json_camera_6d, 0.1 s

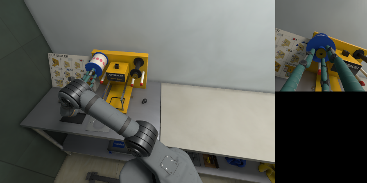R -310 -125 829, 14 -73 67, 47 -55 -69, 45. Base. Head -15 47. Camera 808, 0 -68 -73
{"arm": {"position": [-0.310, -0.125, 0.829], "rotation": [-0.869, -0.418, -0.265, 0.473, -0.548, -0.690], "gripper": 0.045}, "base": [0.000, 0.000, 0.000], "head": [-0.260, 0.824]}

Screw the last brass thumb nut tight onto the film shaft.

{"arm": {"position": [-0.310, -0.125, 0.829], "rotation": [-0.944, -0.305, -0.125, 0.296, -0.620, -0.727], "gripper": 0.024}, "base": [0.000, 0.000, 0.000], "head": [-0.261, 0.824]}
